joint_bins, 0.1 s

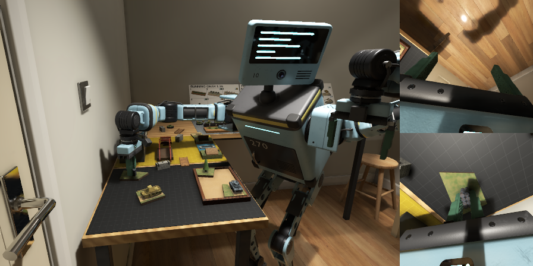R joints 129 33 -87 65 90 -95 86, 662 -274 26, 1 1 -100, 81 58 1, 15. L joints 36 116 30 114 127 -104 36, 368 394 230, 0 0 -100, 0 100 0, 110. Torso joints 254. Base. Camera 1068 549 442, -66 -70 -28, -73 68 0

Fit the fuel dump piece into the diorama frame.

131 127 130 127 129 123 128 17 128 128 128 128 128 128 128 255 128 128 128 128
